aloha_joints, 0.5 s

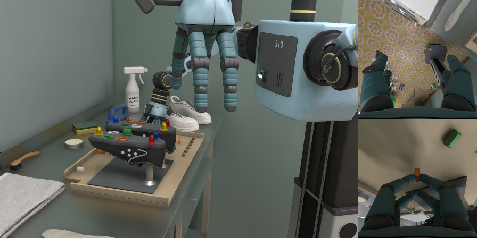R joints 80 98 -111 115 85 -43 -112, 375 -401 961, 27 21 -94, -61 80 0, 3, tips 18 -10 129, 19 10 130, -19 5 128, -19 -6 128. L joints -11 129 20 93 -52 93 -75, 430 387 1312, 0 0 -100, 0 -100 0, 112, tips 19 66 131, 19 -66 131, -19 -66 131, -19 66 131. Torso joints 839. Base. Camera 574 853 1413, -23 -93 -28, -97 23 3
[-0.190, 2.244, 0.355, 1.622, -0.905, 1.629, -1.310, 1.00, 0.019, 0.066, 0.131, 0.019, -0.066, 0.131, -0.019, -0.066, 0.131, -0.019, 0.066, 0.131, 1.405, 1.715, -1.946, 2.013, 1.491, -0.749, -1.963, 0.03, 0.018, -0.010, 0.129, 0.019, 0.010, 0.130, -0.019, 0.005, 0.128, -0.019, -0.006, 0.128, 0.839, 0.000, 0.000, 0.000]

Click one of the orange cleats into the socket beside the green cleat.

[-0.191, 2.244, 0.355, 1.621, -0.905, 1.629, -1.310, 1.00, 0.019, 0.066, 0.131, 0.019, -0.066, 0.131, -0.019, -0.066, 0.131, -0.019, 0.066, 0.131, 1.477, 1.802, -1.776, 2.181, 1.453, -0.963, -1.673, 0.00, 0.018, 0.005, 0.122, 0.019, -0.015, 0.116, -0.019, -0.014, 0.116, -0.019, 0.014, 0.117, 0.839, 0.000, 0.000, 0.000]
